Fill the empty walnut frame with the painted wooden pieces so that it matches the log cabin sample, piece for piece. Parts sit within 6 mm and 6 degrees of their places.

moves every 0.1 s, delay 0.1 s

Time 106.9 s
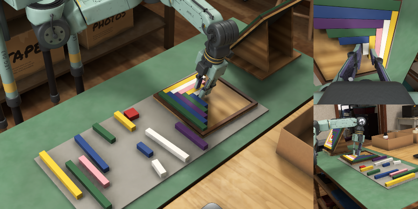C541 R540726534484597521441474576024e499668596

R477491489497501498500e495493509
R464495487496501497500e493493514
R456497484495502496500e492493515
R452499483495502496500e492494515
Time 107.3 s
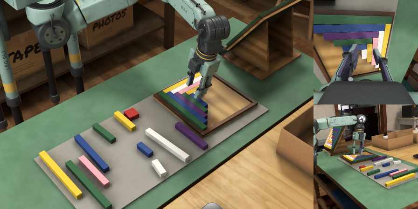C541 R532722529487598517441478578043e498665599

R451499483495501497500e493494512
R450500482494501497500e495497509
R451500482494502497500e496496506
R451502482494502497500e497496503
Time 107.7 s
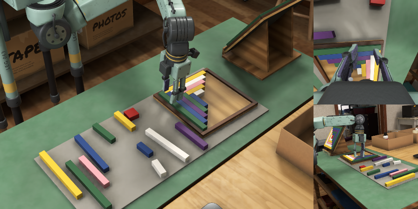C541 R512722522494599511442488580043e495662604

R452504482495502498500e499496499
R456507484495501498500e503505496
R464508486496501498500e509517495
R474508490497501499500e509518495
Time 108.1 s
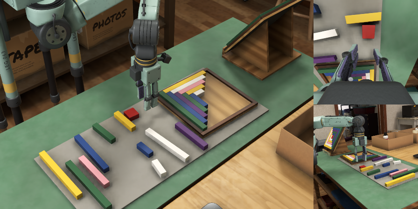C541 R492723516499600503443496582043e494661604

R484506493498501500500
R492503497
hold
hold
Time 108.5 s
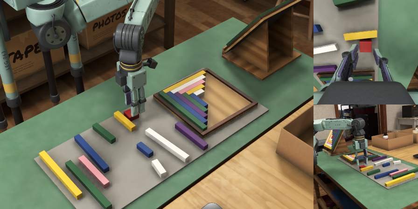C541 R484726513500600500444500583043e497666602

hold
hold
R501504500
R501509500
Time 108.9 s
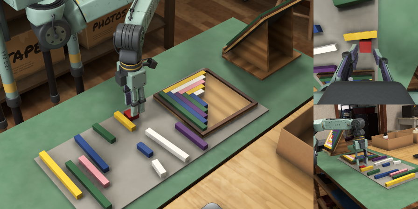C541 R484726513500600500444500583043e497666602

R501511499
R500509499
R500506500
hold
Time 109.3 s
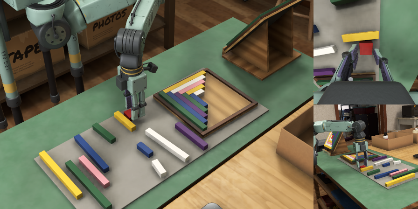C541 R484730512500600500444499583043e497668602

R500500500499499500500
R500500500499499500488
R500500500
hold
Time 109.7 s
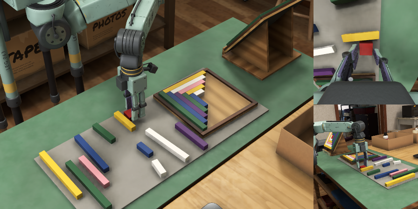C541 R485730512500600500444500583040e497668602

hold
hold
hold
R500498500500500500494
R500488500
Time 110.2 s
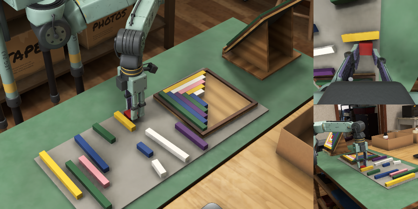C541 R485730512500600500444500583035e497668602

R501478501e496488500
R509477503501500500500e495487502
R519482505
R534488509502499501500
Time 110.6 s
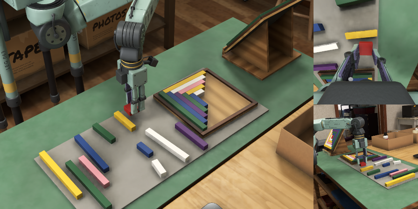C541 R487722513500600500444500583035e496665603

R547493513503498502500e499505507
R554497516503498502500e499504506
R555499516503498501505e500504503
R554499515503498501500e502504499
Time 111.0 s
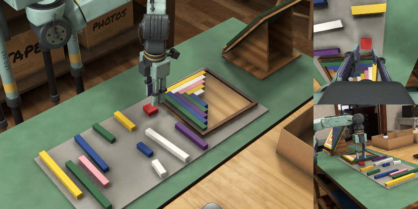C541 R503719518497600503442496581030e495666605

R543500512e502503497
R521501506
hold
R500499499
